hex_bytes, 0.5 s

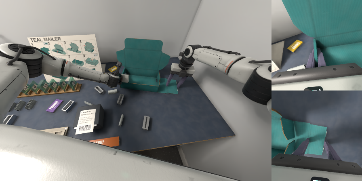R 270 496 438, -6 100 2, 98 7 -17, 67. L -90 490 541, 12 58 80, 99 2 -16, 9. Base. Head 12 52. Camera 511, 0 79 62, 100 0 0

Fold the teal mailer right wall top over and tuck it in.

8007D07488008008007C3800800800800800800FFF800800800800800
